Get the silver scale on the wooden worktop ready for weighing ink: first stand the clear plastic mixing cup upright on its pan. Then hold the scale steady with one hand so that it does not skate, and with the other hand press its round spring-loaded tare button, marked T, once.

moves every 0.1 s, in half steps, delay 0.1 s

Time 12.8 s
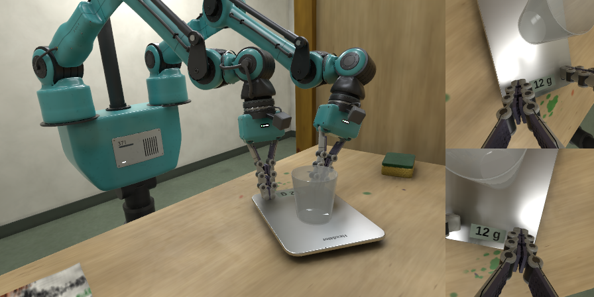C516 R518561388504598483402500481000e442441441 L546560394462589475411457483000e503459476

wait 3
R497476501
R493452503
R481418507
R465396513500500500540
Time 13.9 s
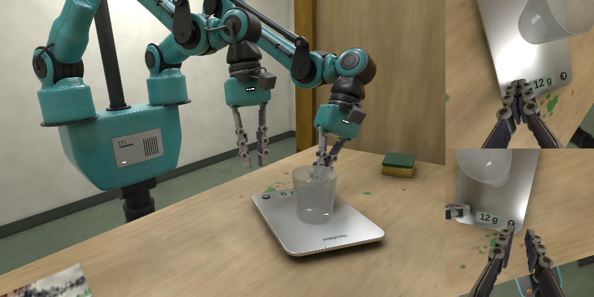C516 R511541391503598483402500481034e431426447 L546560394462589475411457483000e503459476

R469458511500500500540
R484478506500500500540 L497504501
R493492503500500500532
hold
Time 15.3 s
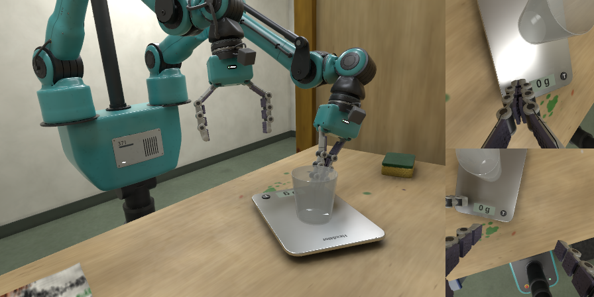C516 R504532394504598483402500481116e424419450 L546560394462589475411457483000e503459476

L501456503
L505422510
L510398521500500500540
L519388534500500500540
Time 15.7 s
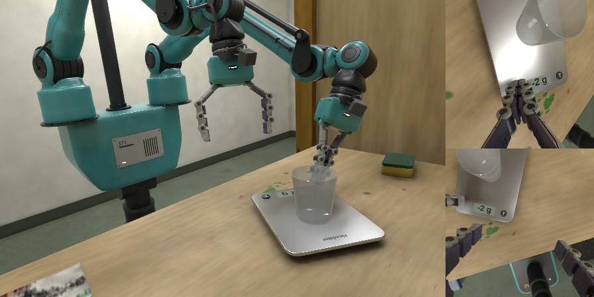C516 R505532394504598483402500481116e424418450 L546555394462589475411457483000e502455478

L525390542500500500540
L524406540500500500540
L520428532500500500540
L511454519500500500540
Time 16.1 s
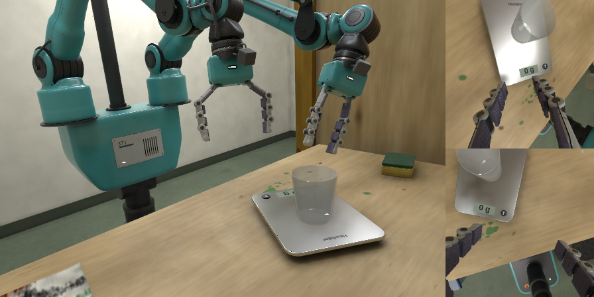C516 R504532394504598483402500481116e424418450 L550538400462589475411458483052e501445483

L503476509500500500540
L498490503500500500529
hold
hold
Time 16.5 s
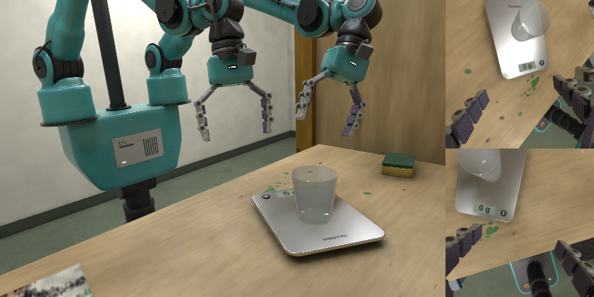C516 R505532394504598483402500481116e424419450 L552532402462589475411457483113e500442485

hold
hold
hold
hold
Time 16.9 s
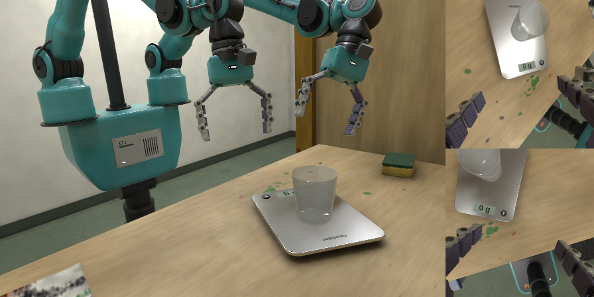C516 R505532394504598483402500481116e424418450 L552532402462589475411457483116e500442485

hold
hold
hold
hold
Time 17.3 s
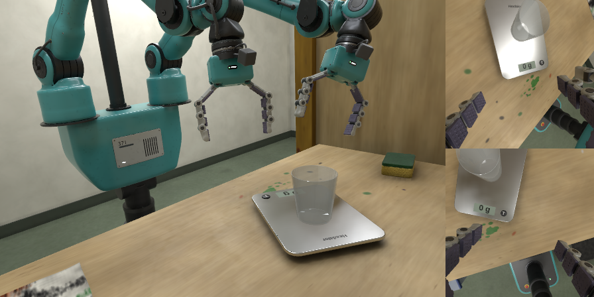C516 R505532394504598483402500481116e424418450 L552532402462589475411457483116e500442485

done
